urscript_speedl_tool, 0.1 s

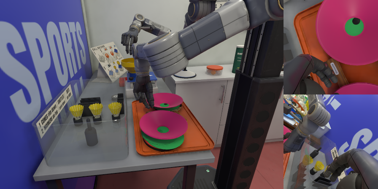R -69 153 936, -19 93 -33, -21 -36 -91, 18, tips 15 31 125, 24 64 126, 6 64 126, -9 40 66, -22 39 60. L 29 343 662, 27 73 -62, 29 -68 -67, 18, tips 15 -30 124, 24 -63 125, 6 -63 125, -10 -40 66, -21 -39 60. Base. Camera 435, -1 40 91, 100 3 0

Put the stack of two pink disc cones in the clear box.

speedl(in_tool([0.000, 0.000, 0.000, 0.00, 0.00, 0.00]), a=5) # right
rq_move(182) # right
set_thumb([0.000, -0.065, 0.000]) # right
set_index([0.000, 0.059, 0.000]) # right
set_middle([0.000, 0.067, 0.000]) # right
set_ring([0.000, 0.000, 0.000]) # right
set_little([0.000, 0.000, 0.000]) # right
speedl(in_tool([-0.014, -0.011, 0.113, 0.24, 0.03, 0.02]), a=5) # left
rq_move(179) # left
set_thumb([0.000, 0.079, 0.000]) # left
set_index([0.000, -0.076, 0.000]) # left
set_middle([0.000, -0.079, 0.000]) # left
set_ring([0.000, 0.000, 0.000]) # left
set_little([0.000, 0.000, 0.000]) # left
set_base([0.000, 0.000, 0.00])
